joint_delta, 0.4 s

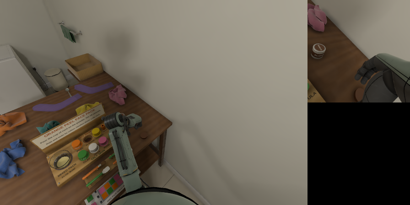R joints -23 16 108 -30 -99 43, 610 134 95, 0 0 -100, 85 -52 0, 57, tips 19 18 149, 31 94 150, 8 94 150, -13 49 80. Torso joints 630. Base. Head 0 44. Camera 112 0 814, 72 0 -70, 0 -100 0

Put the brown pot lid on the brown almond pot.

R556475499479504542501t500500500i500501500m500500500r500500500 B500500500
